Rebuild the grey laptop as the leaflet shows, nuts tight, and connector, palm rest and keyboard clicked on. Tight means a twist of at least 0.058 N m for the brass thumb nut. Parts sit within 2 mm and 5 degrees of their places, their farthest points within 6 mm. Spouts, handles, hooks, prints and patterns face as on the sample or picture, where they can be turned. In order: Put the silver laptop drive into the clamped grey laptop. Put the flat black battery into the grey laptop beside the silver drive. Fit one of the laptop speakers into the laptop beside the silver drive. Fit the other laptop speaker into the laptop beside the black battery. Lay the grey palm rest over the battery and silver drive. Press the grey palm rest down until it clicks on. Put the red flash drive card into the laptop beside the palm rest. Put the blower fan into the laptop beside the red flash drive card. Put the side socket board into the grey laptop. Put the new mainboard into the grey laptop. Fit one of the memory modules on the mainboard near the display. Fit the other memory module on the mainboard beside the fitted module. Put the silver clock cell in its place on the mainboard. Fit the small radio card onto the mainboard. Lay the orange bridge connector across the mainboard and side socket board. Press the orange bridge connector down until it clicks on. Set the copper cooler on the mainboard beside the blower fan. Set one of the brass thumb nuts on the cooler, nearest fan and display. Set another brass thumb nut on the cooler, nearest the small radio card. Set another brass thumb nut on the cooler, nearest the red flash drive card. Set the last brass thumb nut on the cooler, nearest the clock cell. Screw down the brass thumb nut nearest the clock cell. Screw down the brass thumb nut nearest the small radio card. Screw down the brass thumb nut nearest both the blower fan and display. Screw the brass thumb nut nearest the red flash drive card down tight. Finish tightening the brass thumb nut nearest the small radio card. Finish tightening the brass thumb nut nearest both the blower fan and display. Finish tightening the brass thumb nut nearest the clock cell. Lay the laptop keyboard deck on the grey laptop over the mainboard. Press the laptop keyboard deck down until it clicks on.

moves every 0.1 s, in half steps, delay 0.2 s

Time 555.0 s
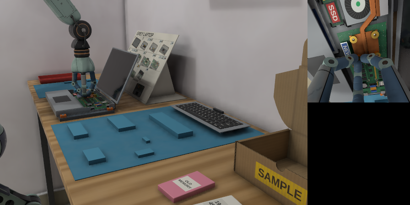C516 R429575549500600499586500449004t500490645i508508646m491503645e378447522

R500510503500620497500
R500510503499622499500
R501510501500620500500
R500508500500620500500
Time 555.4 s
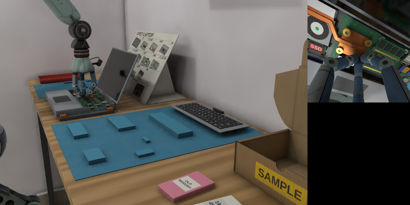C516 R429575549500600500515500401004t500491645i509508646m492504645e378447522

R499508501499620499500
R499510501499612499500
R499510501500570500500
hold
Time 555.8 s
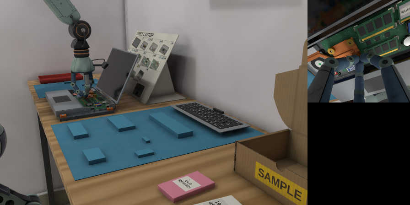C516 R429575549500600500434500425001t500493644i510505646m494505644e378447522

R500510500
Rt500502500i491496497m505495498
Rt500502499i491496496
R500500500t500499500i494498497m502497499
R500492500499494501500t500495501i500502499m496501500
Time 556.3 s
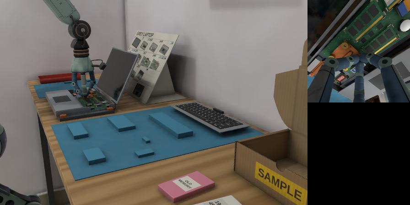C516 R429575549500600500426500433001t500492644i510504646m495505645e378447522

R501492501499456501500t500492502i505505501m492504502
R501498501500416500500t500493502m492504502
R501502499501398501500
R501502499501394501500i502501501
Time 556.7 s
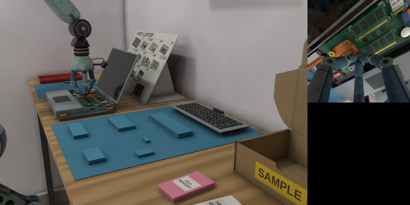C516 R429574550500600499451499413012t500485646i512507646m489507646e377447522

R503500500501396501500
R501500501501394501500
R501500501501394501500
R501502499501394501500
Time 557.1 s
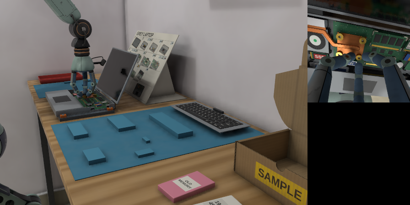C516 R429574549499600500529500404017t500484647i514508647m486508647e377447522

R501504499501394501500
R501504501500402500500
R501502501500438500500
R500500500500478500500
